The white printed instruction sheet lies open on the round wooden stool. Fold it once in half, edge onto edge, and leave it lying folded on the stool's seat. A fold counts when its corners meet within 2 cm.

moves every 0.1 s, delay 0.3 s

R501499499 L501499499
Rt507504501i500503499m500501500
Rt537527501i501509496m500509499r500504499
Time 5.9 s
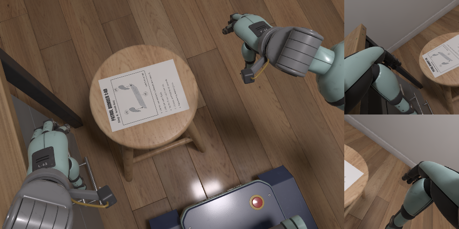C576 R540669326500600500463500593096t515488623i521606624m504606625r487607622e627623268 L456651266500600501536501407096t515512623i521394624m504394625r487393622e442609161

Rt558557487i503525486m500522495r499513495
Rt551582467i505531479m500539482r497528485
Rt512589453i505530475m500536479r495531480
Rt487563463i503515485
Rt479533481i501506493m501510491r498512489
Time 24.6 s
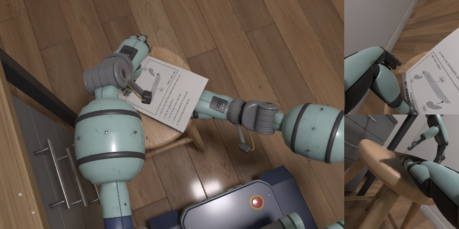C576 R514718305454587518419450532028t556604574i526641601m505654602r483645598e617644255 L482690326495600504465502406096t515512623i521394624m504394625r487393622e485631221

R521498491500493500500 L507506482498505493500
R519499491500493500500 L507505484497504494500
R514499492500495500500 L506504487498503495500
R508499495 L504501492499502497500
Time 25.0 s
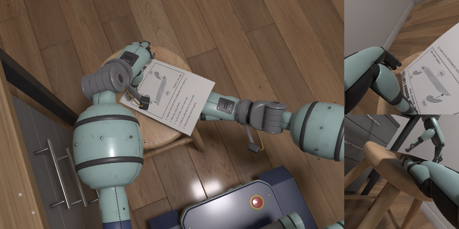C576 R519718303452586515418450527028t556604574i526641601m505654602r483645598e623643257 L484692322502600502461502408096t515510624i521396625m504396625r488396622e485633218

hold
hold
hold
L503504499502507502500
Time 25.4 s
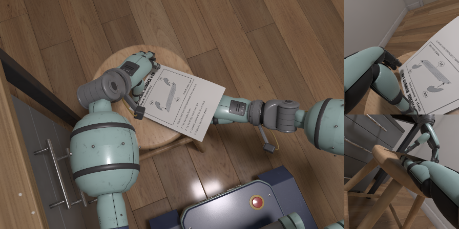C576 R525718300451586512416450521028t556604574i526641601m505654602r483645598e629641260 L487695317509600498457502410096t515510624i521396625m504396625r488396622e484634216

L504511500504512504500
L503512498503509503500
L501510495
L500507495
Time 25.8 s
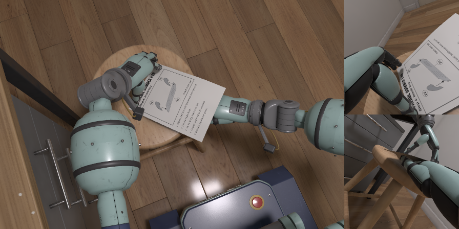C576 R525718300451586512416450521028t556604574i526641601m505654602r483645598e629641260 L487697318507600500450503413096t515510624i521396625m504396625r488396622e485633218

L501504495
hold
L501500495
hold
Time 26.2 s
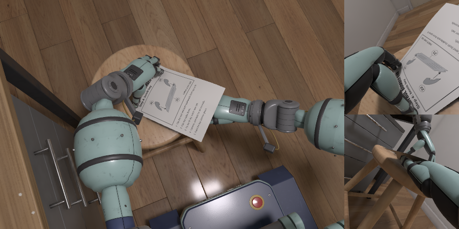C576 R525718300451586512416450521028t556604574i526641601m505654602r483645598e629641260 L487702318505600501446504416096t515511624i521396625m504396625r488396622e487631221

hold
hold
R508499491500503500500 Lt500501500i500498499m500498500r500497500
R515499483500507500500 L501500495
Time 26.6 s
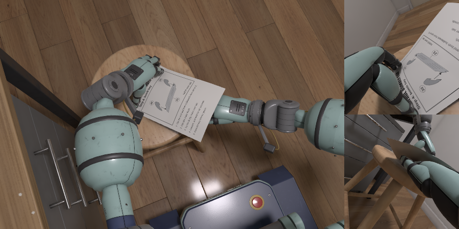C576 R525718300451586512416450521028t556604574i526641601m505654602r483645598e629641260 L487702318505600501446503416096t515511623i521396625m504396625r488396622e487631221

R520501478500511500500 Lt499501500m500497500
R521500477500512500500 Li500499500
R523502477500511500500
R524503479501509500500
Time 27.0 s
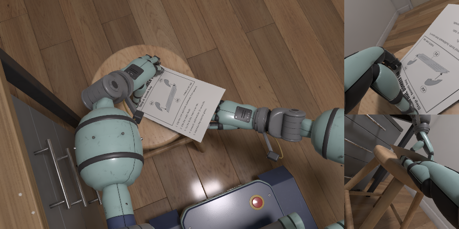C576 R529717296452587515418450527028t556604574i526641601m505654602r483645598e634644255 L487702318505600501446503416096t516512623i521395624m504395625r487393622e487631222

R521503482501507500500 Lm500498500
R515502486500505500500
R507501492500503500500 Lm500498500
R502500497
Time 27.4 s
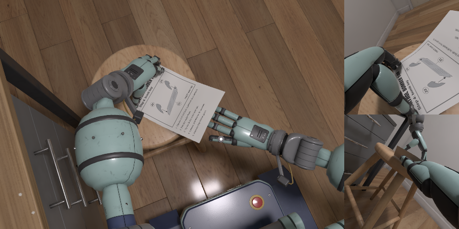C576 R539719287455587522423450539028t556604574i526641601m505654602r483645598e645653235 L487702318505600501446503416096t515512623i521394624m504394625r487393622e487631222

hold
Lm500499499
hold
Lt498500500
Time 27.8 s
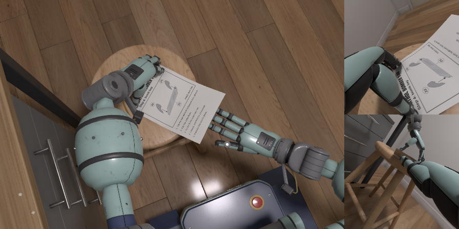C576 R542719284456587524424450542028t556604574i526641601m505654602r483645598e648655227 L487702318505600501446503416096t515512623i521394624m504393626r487393622e487631222

R500500499 Lm500501500
L500500494
hold
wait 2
R497492501 Lt499499500
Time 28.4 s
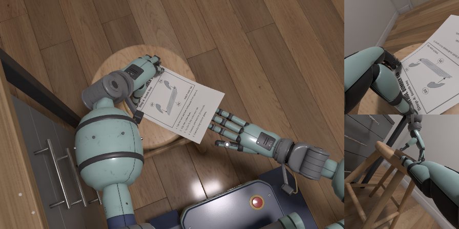C576 R542719284456587524424450542028t556604574i526641601m505654602r483645598e648655227 L487702318505600500446503416096t515513623i521394624m504393625r487393622e487631222

R494484502
R491479504
R489478506 Lm500501501
R486479507 Lt499498500
R484480508 Lt500497501
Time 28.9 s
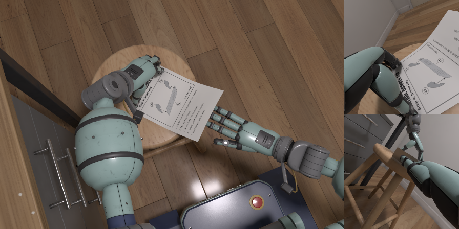C576 R540715285456587524424450542028t556604574i526641601m505654602r483645598e648655228 L487702318505600501446503416096t515513623i521394624m504393625r487393622e487630222

R481482509
R480486510 Lt500496501
R478491511 Lt500495501m500502500
R478496511 Lt500495501
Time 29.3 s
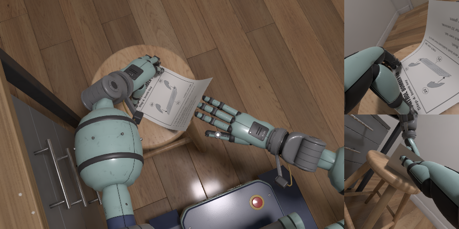C576 R534706289456587524424450542028t556604574i526641601m505654602r483645598e646653233 L487702318505600501446504416096t515513622i521394624m504393625r487393622e487631221

R479504511 Lt500495501
R481510509 Lt500495501
R486513507 Lt500496500
R492514504 Lt500497500
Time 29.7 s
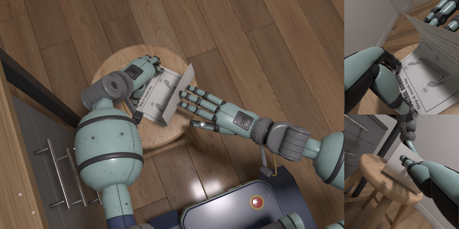C576 R524703294456587524424450542028t556604574i526641601m505654602r483645598e639653239 L487702318505600501446503416096t515512623i521394624m504393625r487393622e487631222

R497509501
hold
Lt500497501
hold
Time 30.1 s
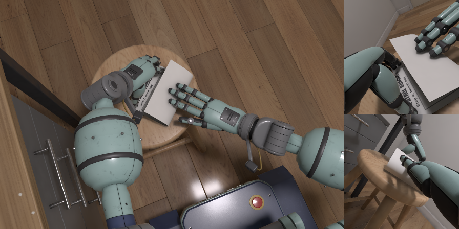C576 R519709297456587524424450542028t556604574i526641601m505654602r483645598e630653241 L487702318505600501446503416096t515510622i521394624m504394625r487393622e487631222

R500500499
hold
hold
Lm500501501
hold
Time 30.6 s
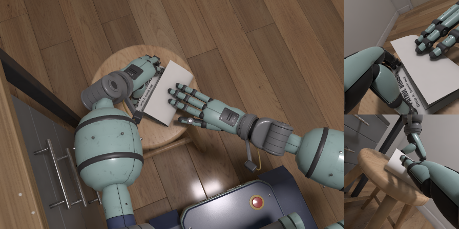C576 R519710297456587524424450542028t556604574i526641601m505654602r483645598e629653241 L487702318505600501446503416096t515510623i521394624m504394625r487393622e487631222

R500501499 L501498494
R499503500 L501494495
R496505502 L499487497t501499500
R492507504 L495478502t500502500
R489508505 L492475505t500504500m500499499
R487509506 L492476505t500504500
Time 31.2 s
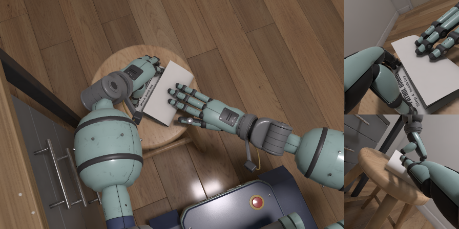C576 R519711298456587524424450542028t556604574i526641601m505654602r483645598e628653241 L487702318505600501446503416096t515508623i521394624m504394626r487393622e487631221

R485509506 L494482503
R485508507 L497489500t500501500
R488505505 L500494498
R494502502
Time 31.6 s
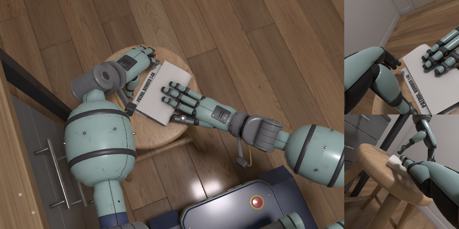C576 R514715300456587524424450542028t556604574i526641601m505654602r483645598e621652243 L484693321505600501446503416096t515511623i521394624m504394625r487393622e484628222

R499499499
hold
hold
L501497496
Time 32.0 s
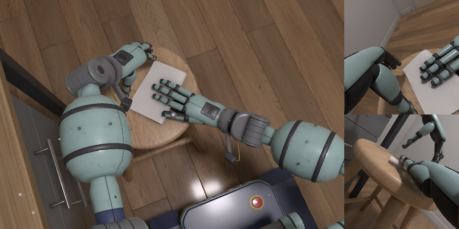C576 R509717303456587524424450542028t556604574i526641601m505654602r483645598e613651245 L483691322505600501446503416096t515512623i521394624m504394625r487393622e484626224

L502498495
R500503499 L508506491
R499508500 L514517487
R499509499 L513521487
R500507498 L508518489
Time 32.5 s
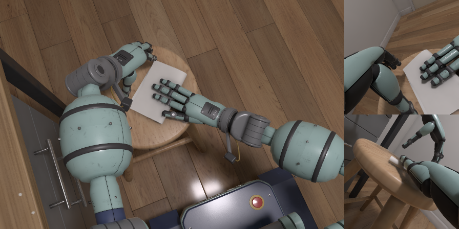C576 R509717303456587524424450542028t556604574i526641601m505654602r483645598e613651245 L483691322505600501446504416096t515512623i521394624m504394625r487393622e484626224

R500506498i501503496 L504512492
R501506498i501503496 L502507494
R501499498i501503495 L501502497
R503490499i501503495 L501500497
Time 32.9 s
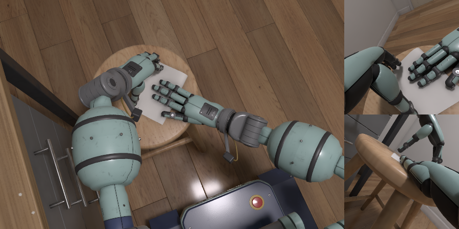C576 R508721304456586524424450542028t556604574i526641600m505654602r483645598e609650245 L487700318505600501446504416096t515512623i521394624m504394625r487393622e486631221

R512489500i500501498
R524492501
R531497501i500500499 Lt499498501
R530498502i500501499
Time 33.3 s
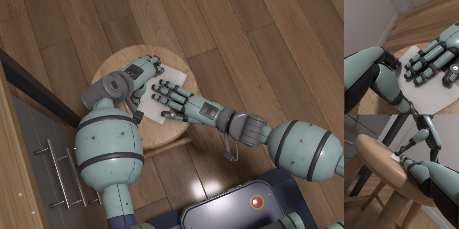C576 R509719304456587524424450542029t556604574i527642599m505654602r483645598e610650245 L487702318505600501446504416096t516514623i521394624m504394625r487393622e487631222

R521504502i500501499
R512512502 Lt498497501
R505513501i500502498
R502508499i500503496
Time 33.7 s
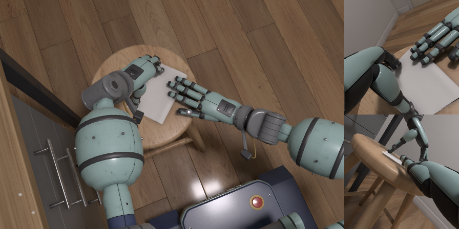C576 R520718305456587524424450542028t556604574i526640602m505654602r483645598e623651246 L487702318505600501446503416096t516514623i521394624m504394625r487393622e487631222

R501498498 Lt498496501m500499501
R499488496i500501497 L501499495
R489487480i500501498
R480492462i500501499
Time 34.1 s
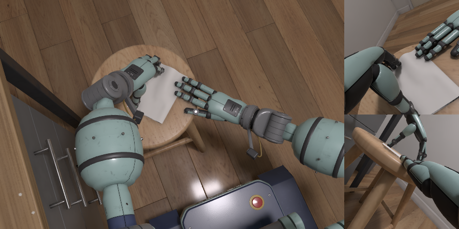C576 R523722306455586524425449542029t556604573i527643598m505654602r483645598e623651246 L487702318505600501446503416096t516513623i521394624m504394625r487393622e487631222

R479499461 Lm500501500
R484504470i500501499
R492510484i500501498
R497514493 Lm500502500
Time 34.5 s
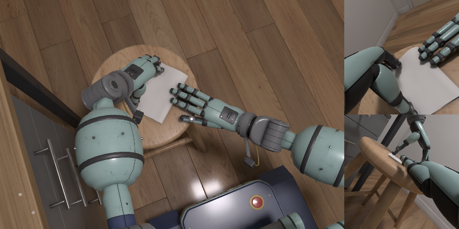C576 R519718298456587524424450542028t556604574i526641600m505654602r483645598e625654240 L487702318505600501446504416096t515512623i521394624m504392626r487393622e487631221

R500510499
Ri500501499 Lt500497501
hold
R502504499t500499501i501500499
